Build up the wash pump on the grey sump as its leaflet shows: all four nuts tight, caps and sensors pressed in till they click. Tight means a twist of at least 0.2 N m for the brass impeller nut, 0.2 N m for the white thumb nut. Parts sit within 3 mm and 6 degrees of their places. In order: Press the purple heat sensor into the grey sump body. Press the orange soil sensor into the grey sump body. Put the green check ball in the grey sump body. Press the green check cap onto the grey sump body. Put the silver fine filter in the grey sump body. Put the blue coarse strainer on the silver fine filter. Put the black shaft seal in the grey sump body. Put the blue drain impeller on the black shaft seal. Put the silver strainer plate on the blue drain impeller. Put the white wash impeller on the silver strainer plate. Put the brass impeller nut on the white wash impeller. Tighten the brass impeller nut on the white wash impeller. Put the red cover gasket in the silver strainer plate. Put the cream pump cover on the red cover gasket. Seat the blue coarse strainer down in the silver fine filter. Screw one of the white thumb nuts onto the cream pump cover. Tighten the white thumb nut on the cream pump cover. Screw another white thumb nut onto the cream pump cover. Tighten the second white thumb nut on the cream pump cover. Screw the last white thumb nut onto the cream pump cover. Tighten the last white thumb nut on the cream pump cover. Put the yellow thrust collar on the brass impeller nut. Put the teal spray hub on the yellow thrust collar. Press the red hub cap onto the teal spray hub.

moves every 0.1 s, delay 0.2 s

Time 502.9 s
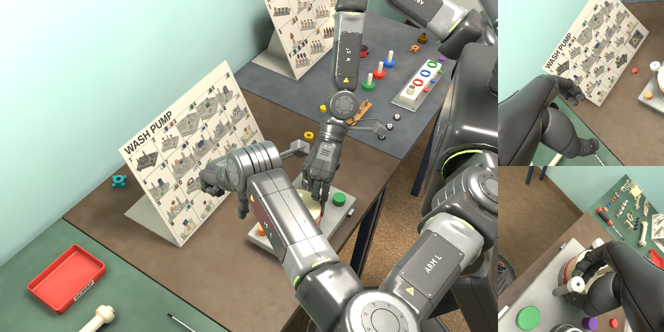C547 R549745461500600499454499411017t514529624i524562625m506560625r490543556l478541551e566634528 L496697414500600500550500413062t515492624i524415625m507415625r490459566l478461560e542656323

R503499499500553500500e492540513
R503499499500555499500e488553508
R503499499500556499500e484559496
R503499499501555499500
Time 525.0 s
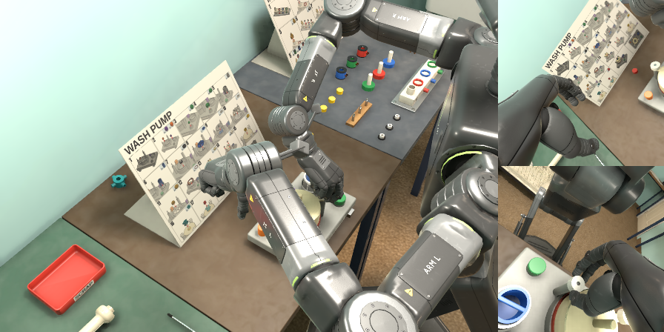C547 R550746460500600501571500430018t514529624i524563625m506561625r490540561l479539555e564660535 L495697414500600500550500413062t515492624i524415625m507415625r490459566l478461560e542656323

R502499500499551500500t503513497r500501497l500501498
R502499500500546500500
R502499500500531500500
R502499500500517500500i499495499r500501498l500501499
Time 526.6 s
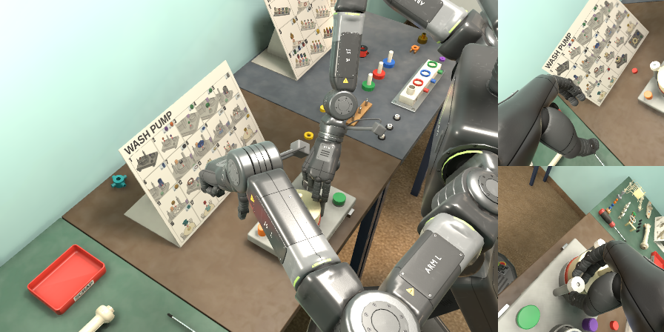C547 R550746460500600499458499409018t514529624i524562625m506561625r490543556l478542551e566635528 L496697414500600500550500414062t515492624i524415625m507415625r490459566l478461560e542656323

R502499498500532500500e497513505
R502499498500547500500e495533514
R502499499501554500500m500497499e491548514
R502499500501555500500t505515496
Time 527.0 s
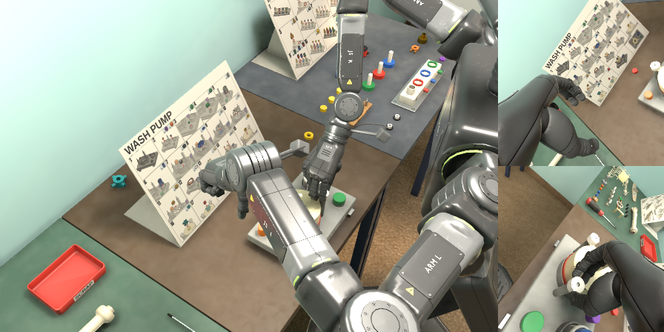C547 R550746460500600499431499428018t514528624i524561625m506560625r490543556l478542551e565640530 L495697414500600500550500413062t515492624i524415625m507415625r490459566l478461560e542656323

R502499499501555500500t505515496
R502499498500556500500
R502499498500556500500e480541467
R502499498500555500500
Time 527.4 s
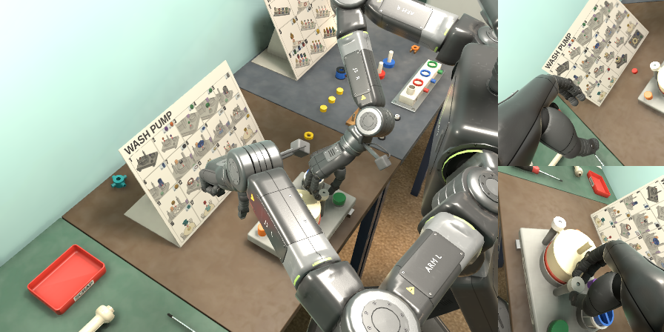C547 R550746461500600500400500497018t514529624i524562625m506561625r490543556l478542551e559659526 L496697414500600500550500414062t515492624i524415625m507415625r490459566l478461560e542656323

R501499498501555500500e488537467
R501499498501547500500t502508498i499496499m500497499
R501499498500528500500t500501500i500499500m500499500
R501499499500502500500t500499500i500501500m500501500
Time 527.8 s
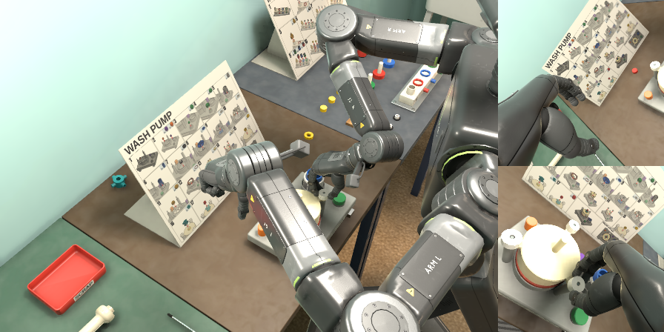C547 R550746461500600500426500567018t514529624i524563625m506562625r490543556l478542551e554674515 L496697414500600500550500414062t515492624i524415625m507415625r490459566l478461560e542656323

R500500499500473500500t501498500i500501500e501482509
R501500499500454500500t501498500i500502500m500501500
R501499500499445500500t500497500i500502500m500502500
R502499500499444500500t500494500i500506500m500507499r500499502l500499502
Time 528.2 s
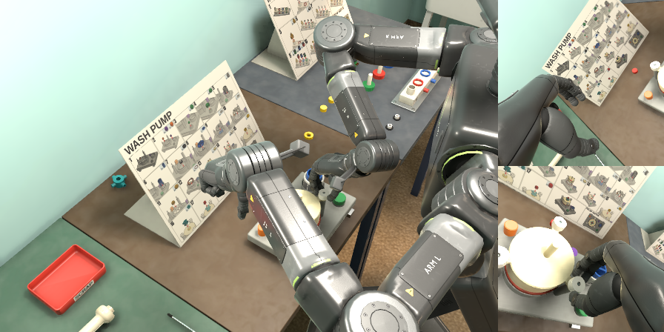C547 R550746460500600500420500560022t514527624i524564626m506564626r490543556l478542551e555669518 L495697414500600500550500413062t515492624i524415625m507415625r490459566l478461560e542655323

R501499501500444500500t500496500i500506500m501508499r500499504l500499503
R501499501500445500500m501505500r501497505l501498506e523466535
R501499501499444500500r500499506l501499504e524463529
R501499500499445500500l500500503
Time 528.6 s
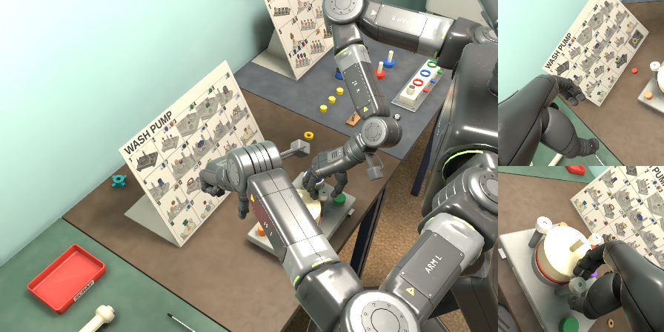C547 R550746460500600501401500486033t514523624i524570626m506571625r490541559l478541553e563656533 L496697414500600500550500413062t515492624i524415625m507415625r490459566l478461560e542656323

R501499501499445500500r500501503l500500502e514463506
R500499501499446500500r500500502
R500499501499445500500r500500502
R500499500499444500500l500500501
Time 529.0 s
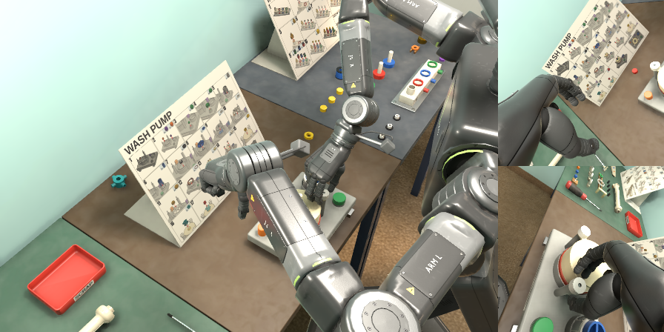C547 R550746460500600500439500421034t514522624i524571626m507571625r490541564l478540558e568642535 L496697414500600500550500414062t515492624i524415625m507415625r490459566l478461560e542656323

R500499500500445500500r500500501e487488469
R500499500500445499500e486504478
R501499501500445499500l501499501e486520489
R501499501500445499500e486533496
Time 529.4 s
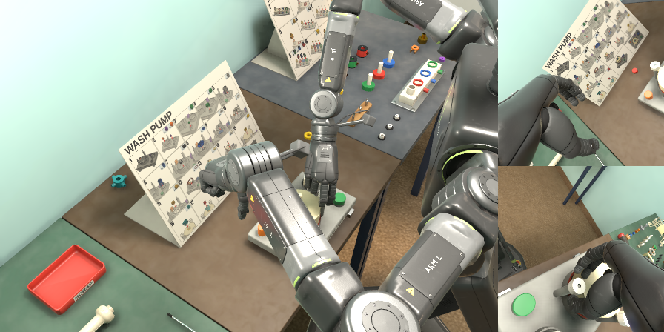C547 R550746460499600500513500401034t514522624i524571626m507571625r490540566l478540559e564637525 L495697413500600500550500414062t515492624i524415625m507415625r490459566l478461560e542656323

R501500501500445500500e486541496
R501500500501445500500e486547493
R501499500501445500500e486548487
R500499499500453500500t501504500i500495500m500495500e489541486
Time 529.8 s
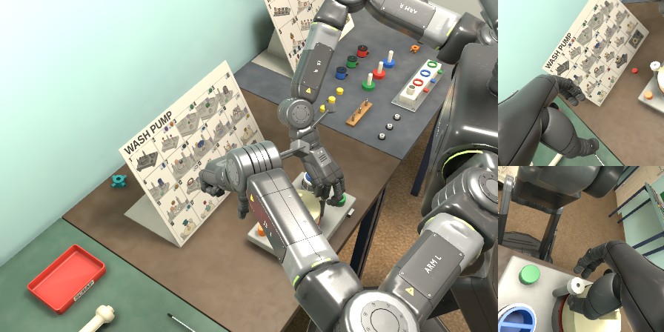C547 R550746461500600499579499439034t514522624i524571626m507571625r490540566l479539559e558652523 L495697414500600500550500413062t515492624i524415625m507415625r490459566l478461560e542656323

R500499499500473500500i500494500
R501499499500491500500t500504500i500494500m500495500
R502499500t500504500i500494500m500495500
Ri500494500m500495500
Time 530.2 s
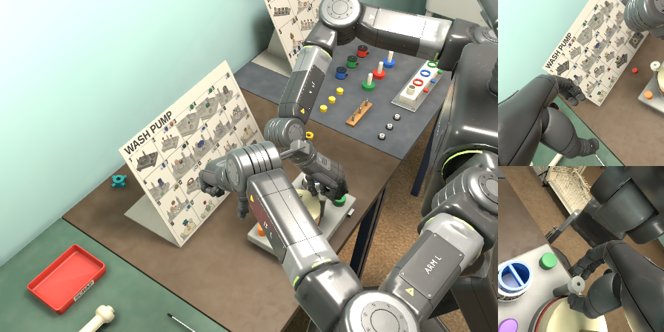C547 R550746460500600500599500487026t515526624i524566626m507567625r490540566l479539559e556662519 L495697413500600500550500414062t515492624i524415625m507415625r490459566l478461560e542656323

Rt500503500i500498500m500495500
Rt500499500m500494500
R501499500500509501500t500504499i499496499m500498499
R501499500500529501500t501509498i499493498m499497498r500500498l500500498
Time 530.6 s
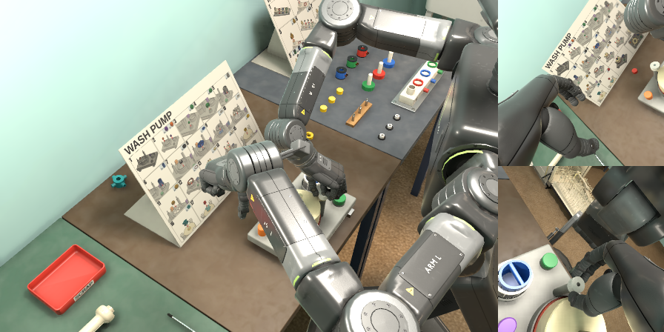C547 R550746460500600500599500488020t515528624i524563626m507562626r490540566l479539559e556662519 L496697414500600500550500413062t515492624i524415625m507415625r490459566l478461560e542656323

R500499501500548500500t501511497i499493498m499497497r500500497l501500497
R501499501500558500500t501509498m500497498
R501499501500559500500t502509498r500500497l501501497
R501499501499559500500t502510498i498493498m500496499r500500497
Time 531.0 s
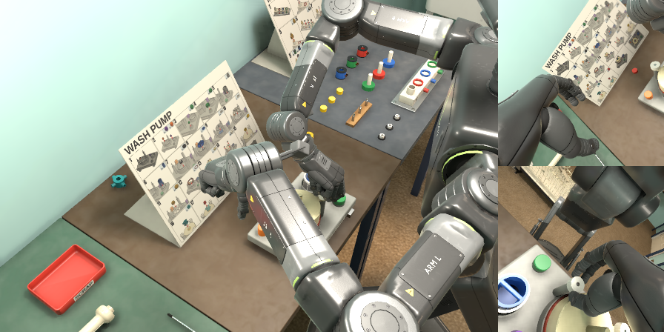C547 R550746460500600500584500445018t514529624i524562626m506561625r490540564l479539557e561661531 L495697414500600500550500414062t515492624i524415625m507415625r490459566l478461560e542656323

R501499500499556500500t503511497i498492497l500500498
R502499500499553500500t503512497m500495498r500500497l500500498
R502499499500547500500l500500498
R502499500500534500500i499493498r500501497l500501498
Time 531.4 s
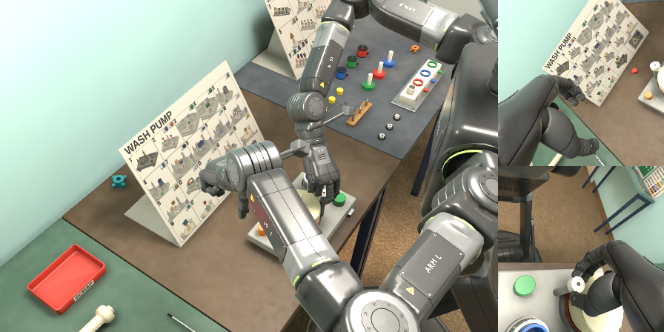C547 R550746460500600500517500401018t514529624i524561625m506561625r490540561l479540555e569650539 L496697414500600500550500413062t515492624i524415625m507415625r490459566l478461560e542656323

R502499500500519501500
R502498500499510501500e497485484
R502498500499508501500t504513497m500497499r500501499l500501499e500495496
R502499500500508500500e500501500
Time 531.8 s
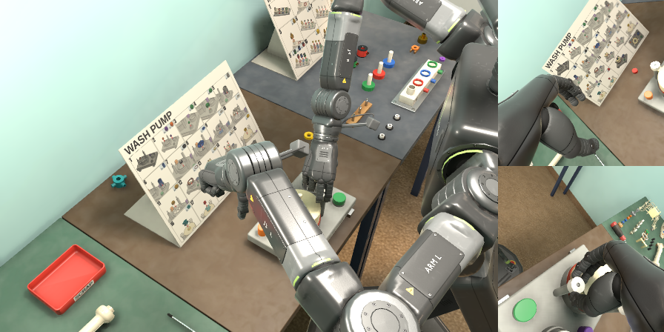C547 R550746460500600500475500403018t513528624i524561625m506560624r490541558l479541552e566635528 L495697413500600500550500414062t515492624i524415625m507415625r490459566l478461560e542656323

R502499500501507500500
R502499500501507500500t504513496r499501499e499499498
R502499500500507500500t504511497
R502499500500508500500t504510498i499494499m499498499
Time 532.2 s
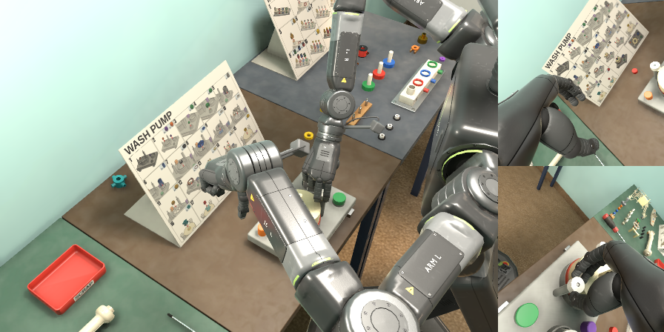C547 R550746460500600500465500406018t514529624i524561625m507561625r490542557l478541551e566635528 L496697414500600500550500413062t515492624i524415625m507415625r490459566l478461560e542656323

R502499500500508500500t505511497i499494498m499497499r500501499
R502499500500507500500t505513497i498493498
R503499500500507500500m500496498
R503499500500508500500
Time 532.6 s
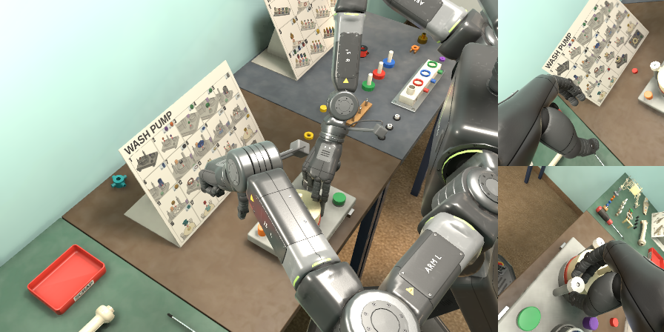C547 R550746460500600500454500411018t514528624i524561626m506561625r490543556l478542551e566634528 L495697414500600500550500414062t515492624i524415625m507415625r490459566l478461560e542656323

R502499500500508500500e499502499
R502499499500512500500m500497499
R502499498499529500500e497517508
R502499498499547500500e495540517
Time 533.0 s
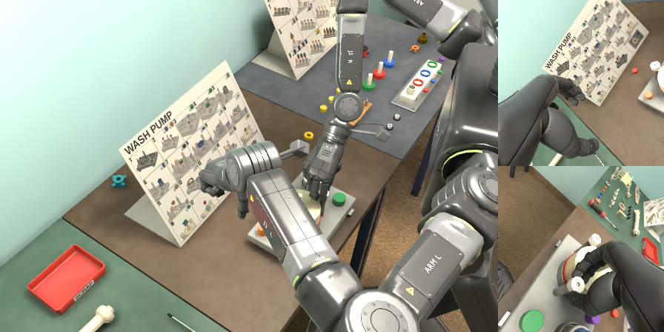C547 R550746460500600500445500417018t515529624i524562626m506560625r490543556l478541551e566635527 L495697414500600500550500413062t515492624i524415625m507415625r490459566l478461560e542656323

R502499500500555500500e490552512
R502499500501555500500e485559498
R502499499501556500500
R502499499500557500500
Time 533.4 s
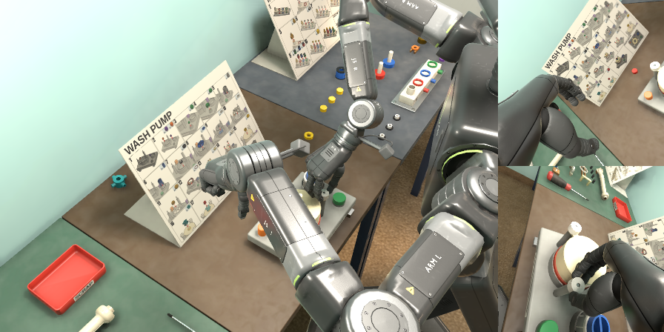C547 R550746461500600499406500465018t515528624i524561626m506560625r490543556l478541551e562653531 L496697414500600500550500413062t515492624i524415625m507415625r490459566l478461560e542656323

R502499498500557500500e482544465
R502499498500555500500
R502499498500539500500
hold
